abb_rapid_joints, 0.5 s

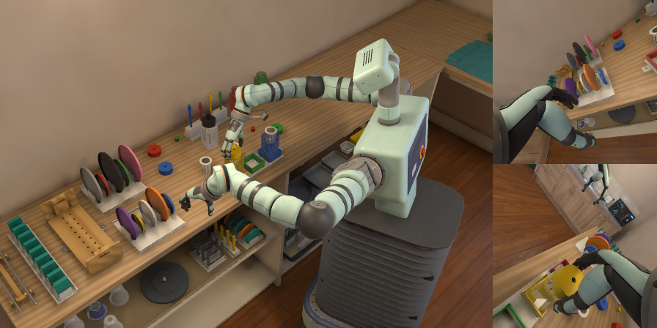R joints 90 19 -54 67 107 -79 3, 555 114 137, 0 -1 -100, 17 99 -1, 64, tips 12 1 104, 20 78 105, 6 78 105. L joints 66 114 -57 111 105 -57 49, 485 465 201, 0 0 -100, -99 -14 0, 60, tips 13 -3 104, 20 -75 105, 6 -76 105. Torso joints 189. Base. Camera -126 1331 1361, 34 -65 -68, -89 -46 0
T_ROB_R: MoveAbsJ [89.7,19.3,-54.2,67.3,106.9,-79.4,2.8], vmax, fine, tool0;
T_ROB_R: g_MoveTo 63.9;
T_ROB_R: Set_thumb [12.3,1.1,104.4];
T_ROB_R: Set_index [20.0,77.7,105.5];
T_ROB_R: Set_middle [5.5,77.5,105.3];
T_ROB_L: MoveAbsJ [65.6,114.3,-57.1,111.2,104.8,-56.9,48.5], vmax, fine, tool0;
T_ROB_L: g_MoveTo 60.1;
T_ROB_L: Set_thumb [12.9,-2.7,104.4];
T_ROB_L: Set_index [20.4,-75.0,105.4];
T_ROB_L: Set_middle [5.6,-75.8,105.4];
Set_torso [188.7];
Set_base [0.0,0.0,0.0];

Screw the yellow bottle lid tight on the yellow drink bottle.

T_ROB_R: MoveAbsJ [90.9,14.3,-49.9,55.3,119.0,-89.3,-18.7], vmax, fine, tool0;
T_ROB_R: g_MoveTo 49.2;
T_ROB_R: Set_thumb [13.5,5.8,104.4];
T_ROB_R: Set_index [20.0,69.8,105.4];
T_ROB_R: Set_middle [5.5,67.8,105.3];
T_ROB_L: MoveAbsJ [65.6,114.3,-57.1,111.3,104.8,-56.9,48.6], vmax, fine, tool0;
T_ROB_L: g_MoveTo 60.3;
T_ROB_L: Set_thumb [12.9,-2.4,104.5];
T_ROB_L: Set_index [20.4,-75.2,105.4];
T_ROB_L: Set_middle [5.5,-76.3,105.4];
